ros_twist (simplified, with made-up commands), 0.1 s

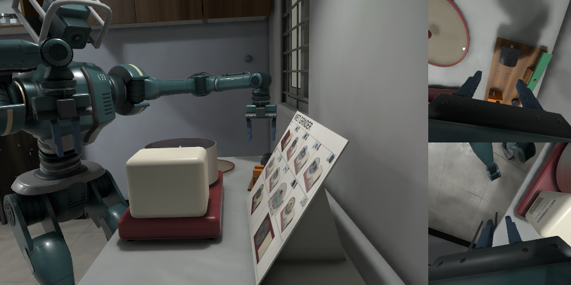R 324 -179 229, -1 1 -100, 26 97 1, 26. L 421 508 140, 1 -2 -100, 91 43 0, 75. Base. Camera 1026 -546 379, -61 77 -20, 79 61 -5

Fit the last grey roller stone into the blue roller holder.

right_twist: {linear: {x: 0.000, y: 0.000, z: 0.000}, angular: {x: 0.00, y: 0.00, z: 0.00}}
right_gripper: {position: 0.026}
left_twist: {linear: {x: 0.020, y: 0.143, z: -0.116}, angular: {x: -0.01, y: -0.06, z: -0.12}}
left_gripper: {position: 0.075}
cmd_vel: {linear: {x: 0.000, y: 0.000}, angular: {z: 0.00}}
